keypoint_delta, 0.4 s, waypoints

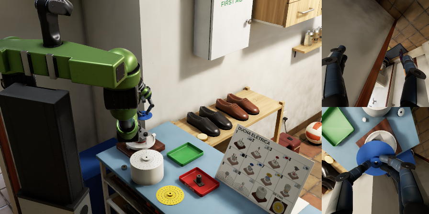R -112 1019 1753, 0 100 0, -98 0 -20, 17, tips 0 -17 144, 12 17 146, -12 17 146. L -855 1017 1924, -21 88 43, -37 33 -87, 126, tips 0 75 145, 12 -74 147, -12 -74 147. Base. Camera 2129, -1 49 87, 100 2 0

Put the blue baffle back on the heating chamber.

R472511511486499498515499502t500511496i500491496m500490497 L500500500 B500500500
